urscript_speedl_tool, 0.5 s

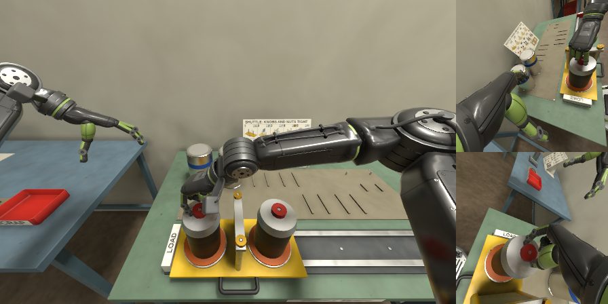R -79 372 261, 0 100 2, -94 0 33, 12, tips -3 28 125, 34 64 125, 6 45 69, -10 41 62, -21 40 55. L -330 252 369, 15 97 -19, -77 -1 -64, 96, tips 15 24 116, 21 -118 116, 4 -119 118, -13 -119 114, -28 -116 94. Base. Head 0 34. Camera 621, 0 57 82, 100 0 0

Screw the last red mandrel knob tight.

speedl(in_tool([0.000, 0.000, 0.000, 0.00, 0.00, 0.00]), a=5) # right
rq_move(240) # right
set_thumb([0.013, 0.000, -0.007]) # right
set_index([-0.015, 0.006, -0.003]) # right
set_middle([0.000, 0.000, 0.000]) # right
set_ring([0.000, 0.000, 0.000]) # right
set_little([0.000, 0.000, 0.000]) # right
speedl(in_tool([0.000, 0.000, 0.000, 0.00, 0.00, 0.00]), a=5) # left
rq_move(0) # left
set_thumb([0.000, 0.000, 0.000]) # left
set_index([0.000, 0.000, 0.000]) # left
set_middle([0.000, 0.000, 0.000]) # left
set_ring([0.000, 0.000, 0.000]) # left
set_little([0.000, 0.000, 0.000]) # left
set_base([0.000, 0.000, 0.000])
set_head([0.00, 0.00])
